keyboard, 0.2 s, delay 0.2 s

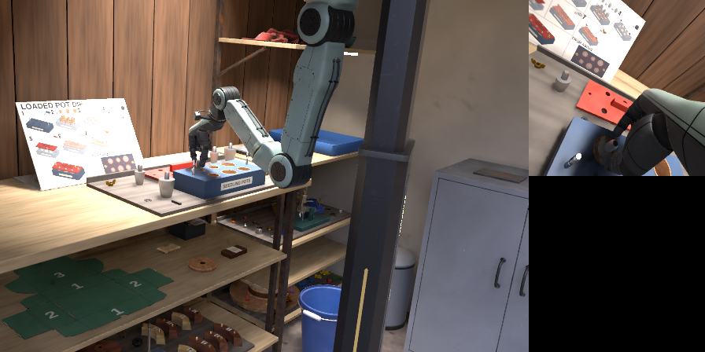R -193 418 1738, 0 100 0, -59 0 81, 18, tips 20 30 149, 20 82 150, 8 53 86, -13 49 78. Base. Camera 528, 2 25 97, 100 -8 0

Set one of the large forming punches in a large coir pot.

> a5 r27 s8 x1
